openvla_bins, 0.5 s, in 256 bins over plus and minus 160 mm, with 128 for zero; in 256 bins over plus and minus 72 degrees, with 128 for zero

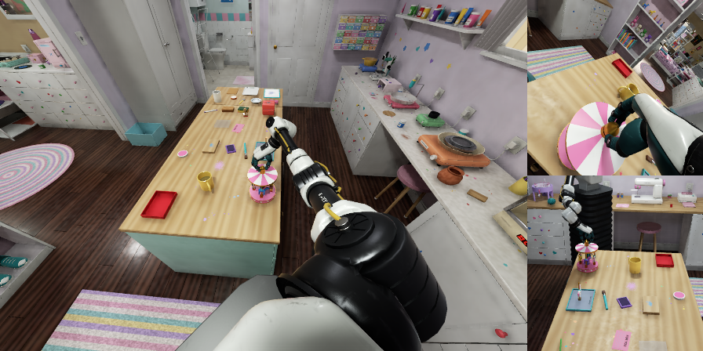R -7 -36 862, 0 69 73, -99 12 -11, 19, tips 16 28 124, 24 62 125, 6 62 125, -10 43 55, -22 42 51. Base. Head -44 47. Camera 803, 0 -69 -73

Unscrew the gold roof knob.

128 128 129 128 150 151 85 129 112 131 129 140 130 128 140 130 128 127 130 128 128 129 128 128 128 128 128
